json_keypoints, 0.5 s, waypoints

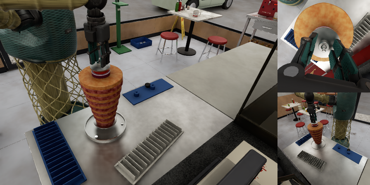R 677 -330 399, -1 0 -100, 100 1 -1, 40. Camera 1090 -872 744, -31 73 -60, 90 42 5
{"arm": {"points": [677.9, -330.5, 519.3, 647.3, -330.6, 399.5, 706.8, -329.7, 399.1]}}

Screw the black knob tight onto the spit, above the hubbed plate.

{"arm": {"points": [668.2, -300.1, 561.9, 641.4, -300.6, 440.8, 704.2, -295.5, 443.3]}}
